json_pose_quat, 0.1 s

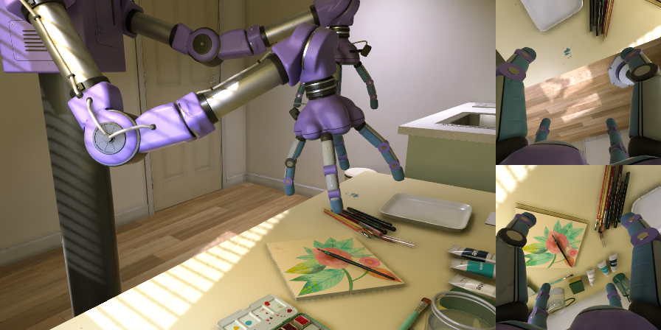R 641 -339 895, 26 0 -96, 89 -39 24, 195, tips 0 -110 179, 109 0 179, 0 109 179, -109 0 179. L 737 28 1022, 0 0 -100, -36 -93 0, 195, tips 0 110 179, 110 0 179, 0 -110 179, -110 0 179. Camera 395 -1041 1117, 7 97 -25, 100 -8 0
{"right": {"position": [0.641, -0.339, 0.895], "rotation": [0.074, 0.825, 0.550, 0.110], "gripper": 0.195, "thumb": [0.000, -0.110, 0.179], "index": [0.109, 0.000, 0.179], "middle": [0.000, 0.109, 0.179], "ring": [-0.109, 0.000, 0.179]}, "left": {"position": [0.737, 0.028, 1.022], "rotation": [0.000, -0.983, 0.182, 0.000], "gripper": 0.195, "thumb": [0.000, 0.110, 0.179], "index": [0.110, 0.000, 0.179], "middle": [0.000, -0.110, 0.179], "ring": [-0.110, 0.000, 0.179]}}

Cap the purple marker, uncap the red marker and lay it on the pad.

{"right": {"position": [0.643, -0.333, 0.892], "rotation": [0.069, 0.826, 0.550, 0.107], "gripper": 0.179, "thumb": [0.000, -0.098, 0.179], "index": [0.098, 0.000, 0.179], "middle": [0.000, 0.098, 0.179], "ring": [-0.098, 0.000, 0.179]}, "left": {"position": [0.739, 0.029, 1.018], "rotation": [-0.007, -0.983, 0.184, -0.005], "gripper": 0.179, "thumb": [0.000, 0.098, 0.179], "index": [0.098, 0.000, 0.179], "middle": [0.000, -0.098, 0.179], "ring": [-0.098, 0.000, 0.179]}}
